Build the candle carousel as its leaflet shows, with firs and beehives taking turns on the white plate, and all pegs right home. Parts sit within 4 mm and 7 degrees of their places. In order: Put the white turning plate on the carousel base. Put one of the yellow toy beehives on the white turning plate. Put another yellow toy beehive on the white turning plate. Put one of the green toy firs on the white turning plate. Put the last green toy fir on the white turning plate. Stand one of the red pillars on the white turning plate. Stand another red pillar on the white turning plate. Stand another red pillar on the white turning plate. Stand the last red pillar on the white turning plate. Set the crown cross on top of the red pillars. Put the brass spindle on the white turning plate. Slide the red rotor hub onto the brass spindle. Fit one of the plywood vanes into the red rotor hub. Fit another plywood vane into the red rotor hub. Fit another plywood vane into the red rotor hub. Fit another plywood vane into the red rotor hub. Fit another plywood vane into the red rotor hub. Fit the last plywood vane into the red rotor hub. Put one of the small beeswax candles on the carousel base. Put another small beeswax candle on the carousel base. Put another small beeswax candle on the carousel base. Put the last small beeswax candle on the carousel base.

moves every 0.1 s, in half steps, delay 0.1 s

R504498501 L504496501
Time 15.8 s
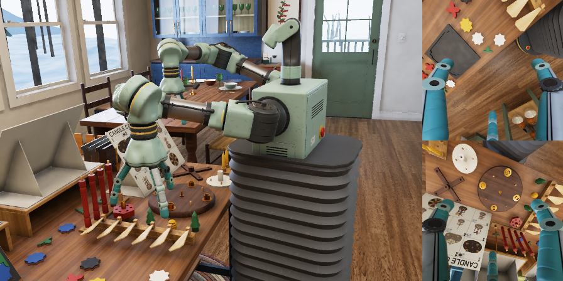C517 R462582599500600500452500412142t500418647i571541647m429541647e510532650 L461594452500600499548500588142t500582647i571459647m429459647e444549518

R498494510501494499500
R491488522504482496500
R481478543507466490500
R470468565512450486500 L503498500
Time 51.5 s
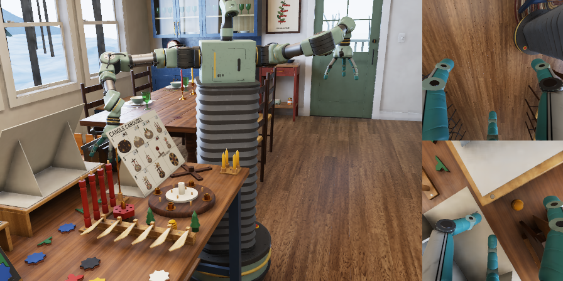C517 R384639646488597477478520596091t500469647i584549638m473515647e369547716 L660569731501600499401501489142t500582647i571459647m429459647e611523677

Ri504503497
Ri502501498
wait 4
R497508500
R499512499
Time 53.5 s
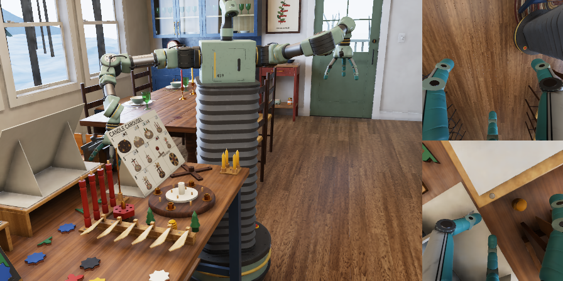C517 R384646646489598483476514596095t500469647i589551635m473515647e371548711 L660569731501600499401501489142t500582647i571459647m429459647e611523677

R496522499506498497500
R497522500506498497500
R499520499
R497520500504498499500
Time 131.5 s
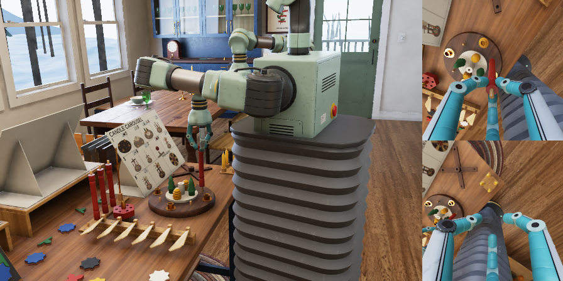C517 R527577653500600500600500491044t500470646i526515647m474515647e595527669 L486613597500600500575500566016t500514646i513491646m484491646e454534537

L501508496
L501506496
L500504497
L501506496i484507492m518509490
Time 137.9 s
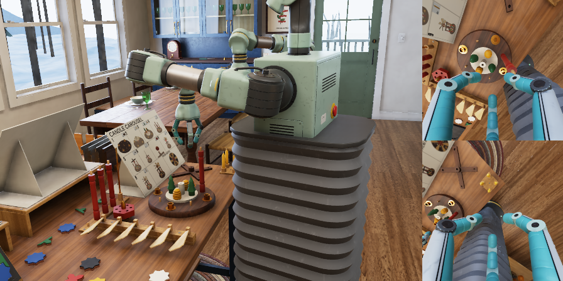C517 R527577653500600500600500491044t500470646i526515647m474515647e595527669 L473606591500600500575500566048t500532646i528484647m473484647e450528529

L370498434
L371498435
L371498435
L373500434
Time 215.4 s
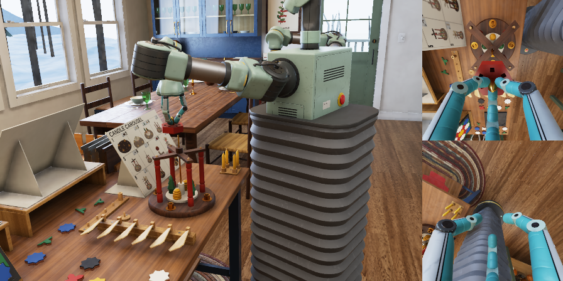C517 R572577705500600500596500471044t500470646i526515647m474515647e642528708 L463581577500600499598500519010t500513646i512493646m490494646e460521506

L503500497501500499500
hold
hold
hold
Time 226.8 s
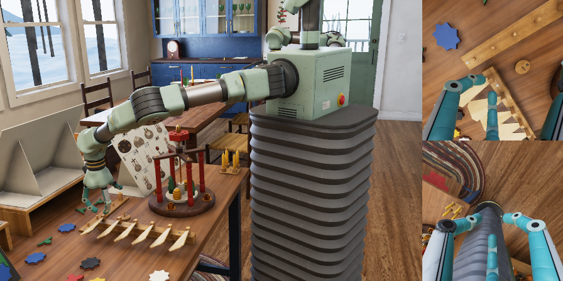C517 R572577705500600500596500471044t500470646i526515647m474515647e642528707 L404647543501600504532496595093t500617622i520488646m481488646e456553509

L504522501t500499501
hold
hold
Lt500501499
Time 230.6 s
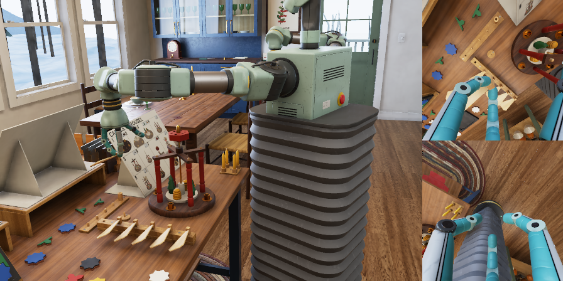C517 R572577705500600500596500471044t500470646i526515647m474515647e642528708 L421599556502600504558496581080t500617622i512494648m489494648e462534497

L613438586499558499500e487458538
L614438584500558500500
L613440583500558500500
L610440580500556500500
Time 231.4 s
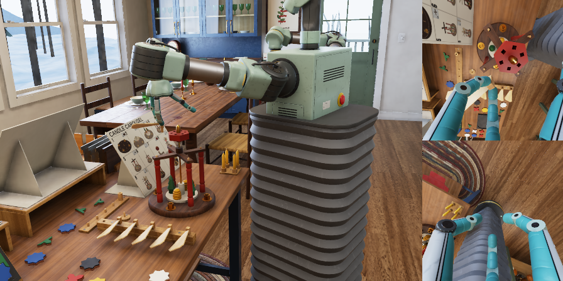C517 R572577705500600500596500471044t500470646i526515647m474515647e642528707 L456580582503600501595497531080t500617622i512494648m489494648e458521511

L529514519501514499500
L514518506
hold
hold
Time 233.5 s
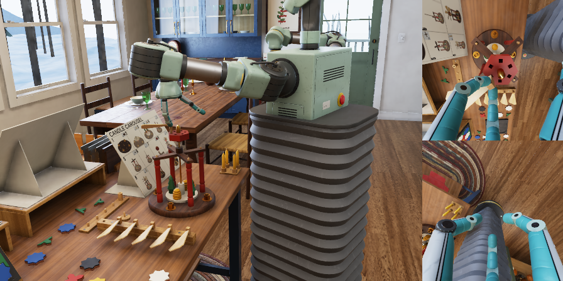C517 R572577705500600500596500471044t500470646i526515647m474515647e642528707 L461584587504600502598496519080t500617622i512494648m489494648e456522515

L501506499
L501508499
L501510499
L501512499
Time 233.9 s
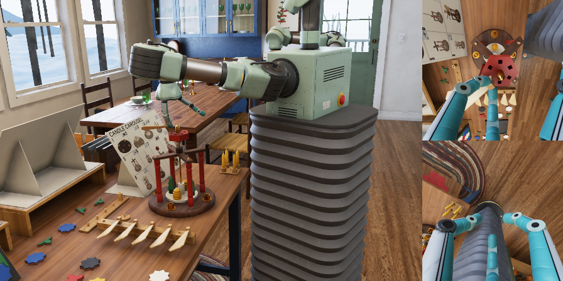C517 R572577705500600500596500471044t500470646i526515647m474515647e642528707 L461586587504600502598496519080t500617622i512494648m489494648e456523515

L503514497
L503514497
L503512497
hold
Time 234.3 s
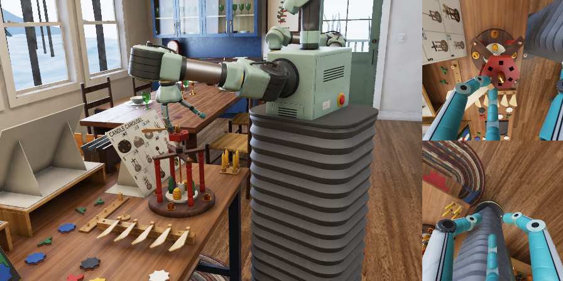C517 R572577705500600500596500471044t500470646i526515647m474515647e642528707 L461588587504600502598496519080t500617622i512494648m489494648e456524515

hold
L501498499
hold
hold
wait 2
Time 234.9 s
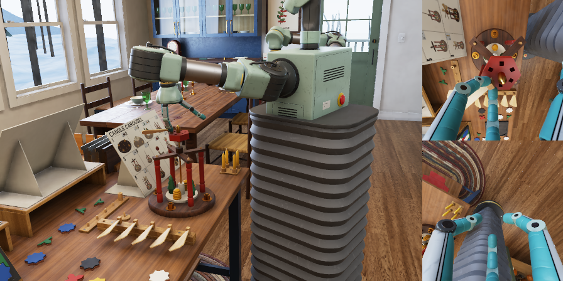C517 R572577705500600500596500471044t500470646i526515647m474515647e642528707 L461589587504600502598496519080t500617622i512494648m489494648e455524516

hold
Lt500502499i504497500m496497500
hold
Li504498500m496498500
Lt500499501i505498500m495498500
Lt500499501i504497499m496498499
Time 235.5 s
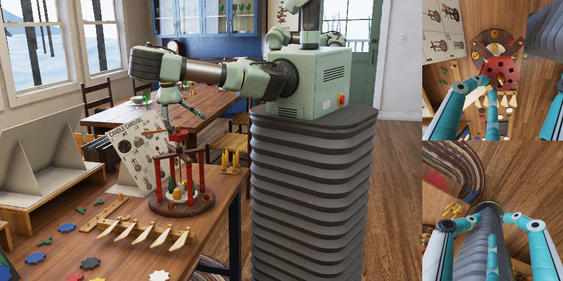C517 R572577705500600500596500471044t500470646i526515647m474515647e642528707 L461589587504600502598496519086t500619621i515492648m485492648e455524516

Li504497499m496497499
Lt500501499i502498499
hold
hold
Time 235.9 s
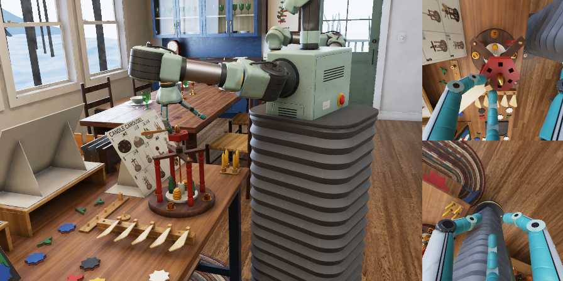C517 R572577705500600500596500471044t500470646i526515647m474515647e642528707 L461589587504600502598496519092t500618622i519489647m481489647e455524516

Lt500500501
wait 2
L500490497t500499500
L501482499t500498501
L501470499t500498502
L503462497t500501499
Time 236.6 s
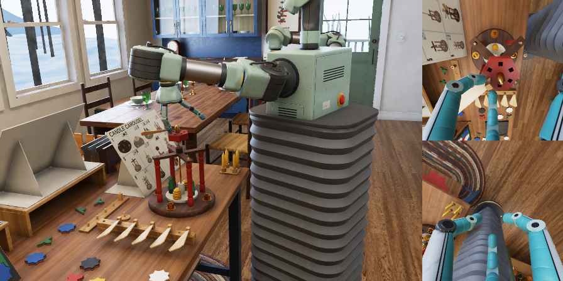C517 R572577705500600500596500471044t500470646i526515647m474515647e642528707 L461588587504600502598496519090t500614626i519489647m480489647e456524515

L501446496
L496434490500498500500t500503498
L481436471500492500500t500503498
L463450450500480500500t500503497
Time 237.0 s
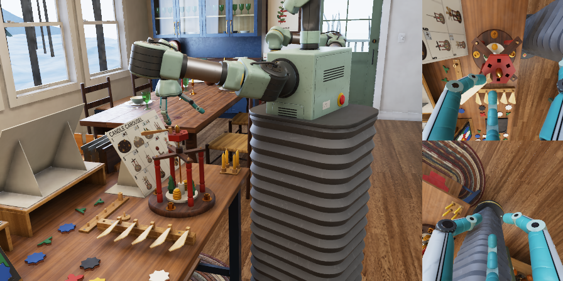C517 R572577705500600500596500471044t500470646i526515647m474515647e642528707 L461581587504600502598496519091t500615625i519489647m480489647e457521515

L446490430500464500500
L434528417500448500500t500500499
L428560411499442499500t500499500
L427574409499442499500t500501499
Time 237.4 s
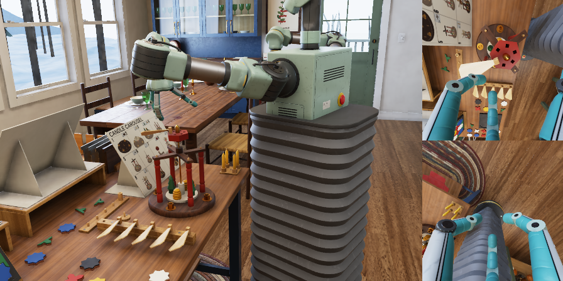C517 R573577705500600500596500471044t500470646i526515647m474515647e642528707 L454577578504600503594496534092t500617622i519489647m480489647e459522506

L427580409499446499500t500503498
L428580411500446500500
L428582411500448500500t500501499
L428580411499448501500t500501499
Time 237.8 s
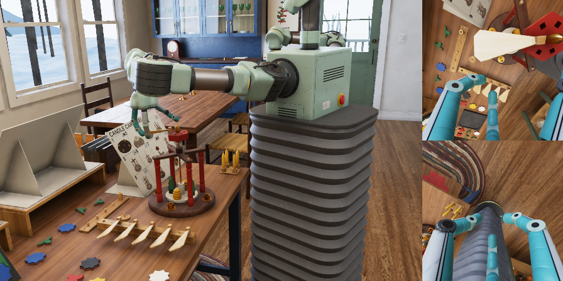C517 R572577705500600500596500471044t500470646i526515647m474515647e642528707 L441589564504600503578495562092t500617623i519489647m480489647e463532495

L428582411499446501500
L430584412499444501500
L435592418500440500500
L441600427500442500500
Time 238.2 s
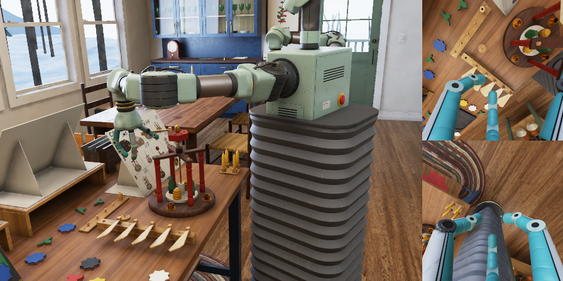C517 R572577705500600500596500471044t500470646i526515647m474515647e642528707 L429603550503600504556495582093t500618622i519489647m480489647e466538489

L452612438501456501500
L461620451e486518517
L474622467e478518526
L485616481e474514536
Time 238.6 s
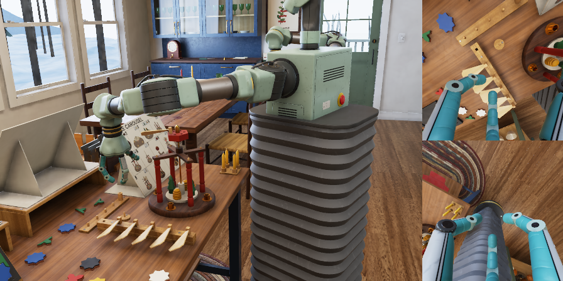C517 R572577705500600500596500471044t500470646i526515647m474515647e642528708 L420621540502600505533495594093t500618622i519489647m480489647e467542488

L493604493e477522539
L499588499
L503568500
L504550501t500501499
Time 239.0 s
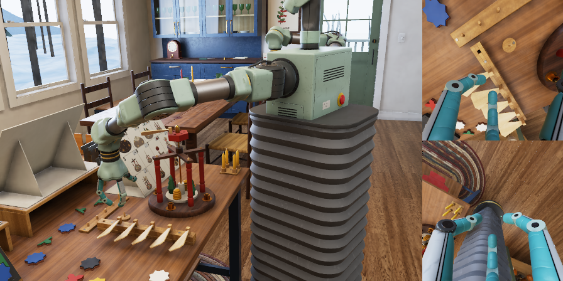C517 R572577705500600500596500471044t500470646i526515647m474515647e642528708 L418639538502600505532495595093t500618622i519489647m480489647e463545494

L503528500
L503512500
Lt500499501
Lt500499501
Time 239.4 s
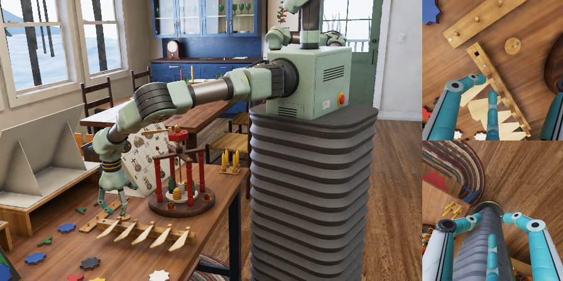C517 R572577705500600500596500471044t500470646i526515647m474515647e642528708 L418646538502600505532495595093t500618621i519489647m480489647e462548496

hold
Lt500501499
hold
hold
Lt500500501
L503496500
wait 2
L506508503497500500500
L508522503
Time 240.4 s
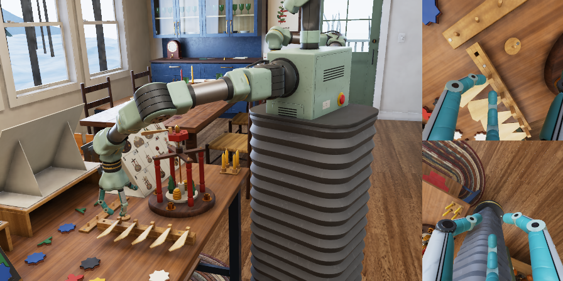C517 R572577705500600500596500471044t500470646i526515647m474515647e642528708 L418646538501600505532495595093t500618622i519489647m480489647e462548496

L508532503t500501500
L507530502
L504520501
Lt500499501
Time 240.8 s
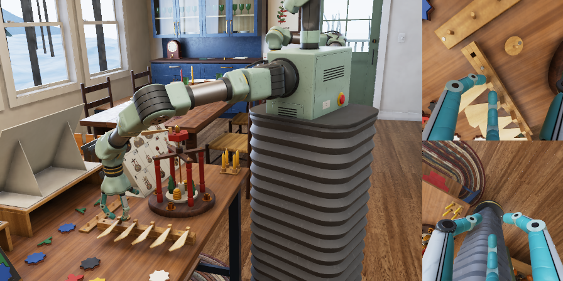C517 R572577705500600500596500471044t500470646i526515647m474515647e642528708 L419651538502600504532496595093t500618621i519489647m480489647e461549498

hold
Lt500500499
Lt500501499
hold
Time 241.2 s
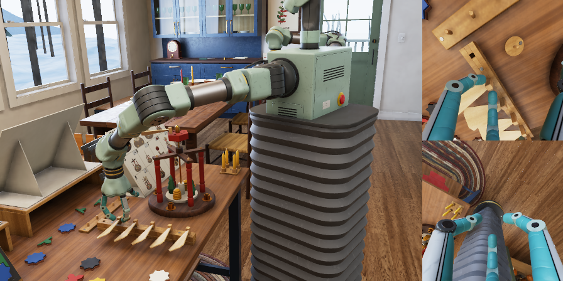C517 R572577705500600500596500471044t500470646i526515647m474515647e642528708 L419652538502600504532496595091t500615625i519489647m480489647e461550499

Lt500503498i496502501m504502501
Lt500501500
Li496502501m504502501
Lt500499501i495503500m505503500
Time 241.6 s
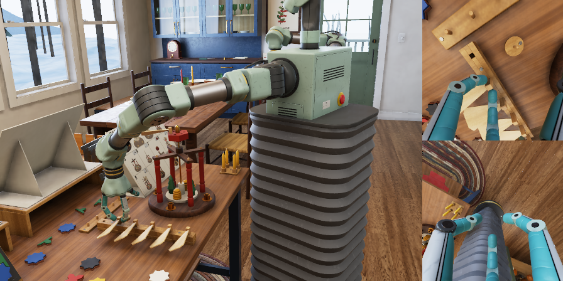C517 R572577705500600500596500471044t500470646i526515647m474515647e642528708 L419652538502600504532496595089t500618622i517490648m483490648e461550499

Lt500499500i494503499m506503499
Lt500500499i493504499m507504499
Lt500502498i495503498m506503498
Lt500503498i492504497m508504497
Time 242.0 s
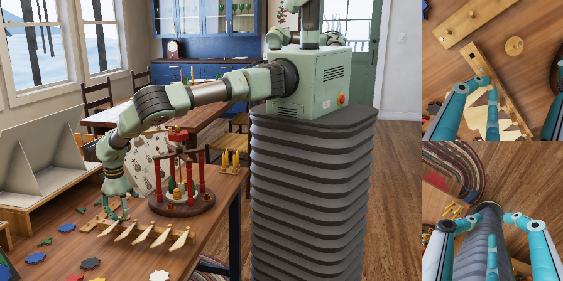C517 R572577705500600500596500471044t500470646i526515647m474515647e642528708 L419652538502600504532496595078t500613627i512493648m487493648e461550499

Lt500503498i490504496m510504496
Lt500501499i489503495m511504495
Li489502495m511503495
Li488501495m512501495
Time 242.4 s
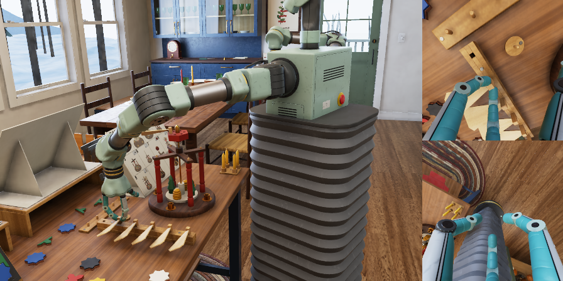C517 R572577705500600500596500471044t500470646i526515647m474515647e642528708 L419652538502600504532496595079t500617623i512495648m488495648e461550499

Li487500495m513500495
hold
L503496500
L503488500
L501476499
L501462499
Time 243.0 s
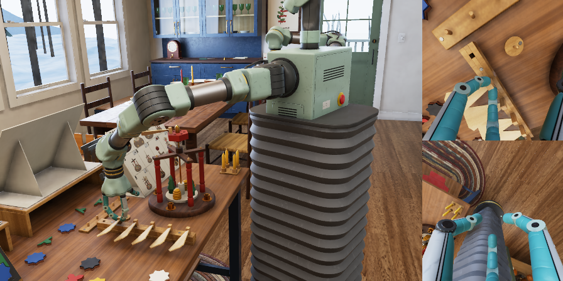C517 R572577705500600500596500471044t500470646i526515647m474515647e642528708 L419651538502600504532496595080t500618622i511494648m489494648e461550499

L501450499
L503434500
L507416504
L513394510
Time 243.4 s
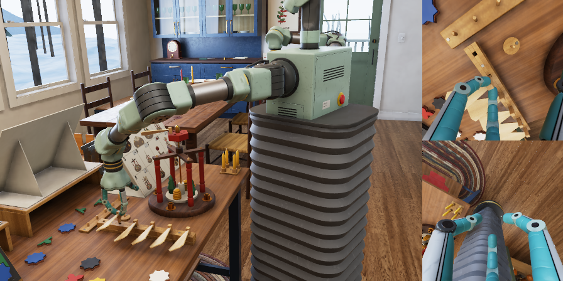C517 R572577705500600500596500471044t500470646i526515647m474515647e642528708 L419645538502600504532496595080t500618622i511494648m488494648e462547496

L522378517500498500500
L533374529500492500500
L542382538500480500500
L547400543499454499500
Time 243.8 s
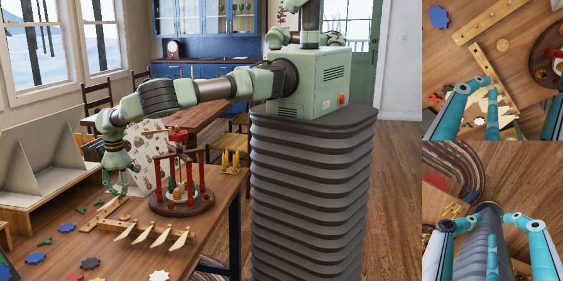C517 R572577705500600500596500471044t500470646i526515647m474515647e642528708 L421627541501600504531495595080t500618621i511494648m489494648e466543490

L549414545499428499500
L557420553499410499500
Re496502501 L565418562500404500500e493476513
L576414571500404500500
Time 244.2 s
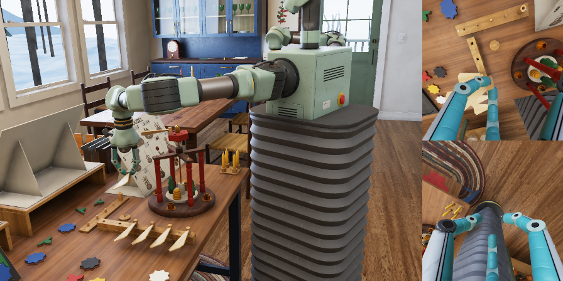C517 R572577705500600500596500471044t500470646i526515647m474515647e642528708 L429612548500600504499496600080t500618621i511494648m489494648e467541488

L582410577500404500500
L586410578499404499500
L586410581500404497500
L586410581500406497500
